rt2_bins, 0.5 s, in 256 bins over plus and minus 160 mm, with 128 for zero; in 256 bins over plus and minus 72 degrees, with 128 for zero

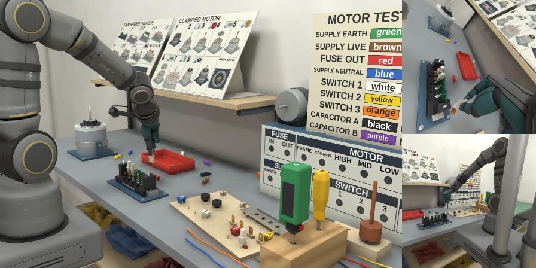R 425 106 142, 0 -1 -100, 78 62 -1, 0, tips 13 31 104, 13 49 105, 6 38 53. Base. Camera -135 -810 442, 61 76 -23, 78 -63 0

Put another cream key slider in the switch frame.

0 125 159 125 129 127 89 255 128 128 128 128 128 128 128 128 128 128 128 128
